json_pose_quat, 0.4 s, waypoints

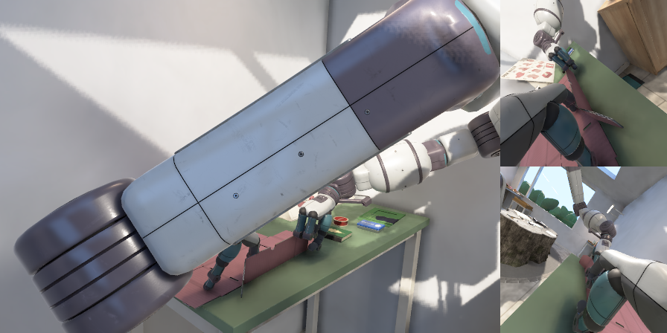R 523 -136 833, 0 43 -90, -4 90 43, 3, tips 24 27 133, 30 52 80, 8 50 81. L 569 83 820, 25 1 -97, -3 100 0, 119, tips 21 14 152, 29 -132 153, 5 -131 155. Base. Camera -67 669 1267, 69 -69 -21, -70 -71 3
{"right": {"position": [0.523, -0.136, 0.833], "rotation": [0.002, -0.018, 0.975, 0.223], "gripper": 0.003, "thumb": [0.024, 0.027, 0.133], "index": [0.030, 0.052, 0.080], "middle": [0.008, 0.050, 0.081]}, "left": {"position": [0.569, 0.083, 0.820], "rotation": [0.128, -0.013, 0.992, 0.003], "gripper": 0.119, "thumb": [0.021, 0.014, 0.152], "index": [0.029, -0.132, 0.153], "middle": [0.005, -0.131, 0.155]}, "base": [0.000, 0.000, 0.000]}

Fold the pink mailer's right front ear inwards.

{"right": {"position": [0.560, -0.140, 0.834], "rotation": [-0.002, -0.013, 0.975, 0.222], "gripper": 0.004, "thumb": [0.024, 0.027, 0.134], "middle": [0.008, 0.050, 0.078]}, "left": {"position": [0.566, 0.085, 0.810], "rotation": [0.133, -0.005, 0.991, 0.018], "thumb": [0.021, 0.013, 0.152], "index": [0.032, -0.127, 0.155], "middle": [0.006, -0.129, 0.155]}, "base": [0.000, 0.000, 0.001]}
